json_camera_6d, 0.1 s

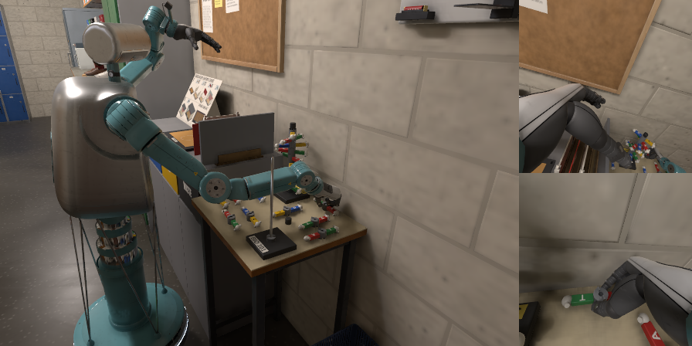R 245 115 1221, 3 61 79, 100 3 -6, 14, tips 16 26 125, 15 66 126, 6 44 75. L -197 -476 1267, 65 71 -27, -61 27 -75, 96, tips 15 12 123, 21 -106 124, 4 -106 125. Base. Camera 595, 0 -92 -38
{"right": {"position": [0.245, 0.115, 1.221], "rotation": [0.058, -0.792, 0.608, 0.998, 0.029, -0.057], "gripper": 0.014, "thumb": [0.016, 0.026, 0.125], "index": [0.015, 0.066, 0.126], "middle": [0.006, 0.044, 0.075]}, "left": {"position": [-0.197, -0.476, 1.267], "rotation": [0.456, -0.651, -0.607, -0.609, 0.269, -0.746], "gripper": 0.096, "thumb": [0.015, 0.012, 0.123], "index": [0.021, -0.106, 0.124], "middle": [0.004, -0.106, 0.125]}, "base": [0.000, 0.000, 0.000]}

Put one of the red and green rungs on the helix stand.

{"right": {"position": [0.245, 0.109, 1.218], "rotation": [0.058, -0.792, 0.608, 0.998, 0.030, -0.057], "gripper": 0.000, "thumb": [0.016, 0.031, 0.124], "index": [0.016, 0.060, 0.125], "middle": [0.006, 0.044, 0.073]}, "left": {"position": [-0.197, -0.476, 1.267], "rotation": [0.456, -0.651, -0.606, -0.609, 0.268, -0.746], "gripper": 0.096, "thumb": [0.015, 0.012, 0.123], "index": [0.021, -0.106, 0.124], "middle": [0.004, -0.106, 0.125]}, "base": [0.000, 0.000, 0.000]}
